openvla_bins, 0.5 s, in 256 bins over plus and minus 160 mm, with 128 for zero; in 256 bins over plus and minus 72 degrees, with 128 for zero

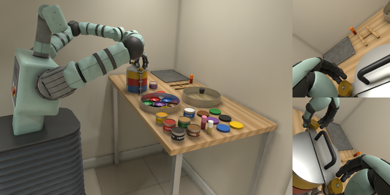R -29 -172 1284, -3 93 37, 65 -27 71, 34, tips 13 16 104, 20 62 105, 5 62 105. L -82 -229 1418, 0 94 35, -77 23 -60, 34, tips 13 -16 105, 20 -63 105, 6 -62 105. Base. Camera 503, 3 -92 -38

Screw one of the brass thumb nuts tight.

129 128 127 130 86 110 105 128 128 128 128 128 128 128 128 128 129 128 127 129 86 111 108 128 128 128 128 128 128 128 128 128 128 128 128
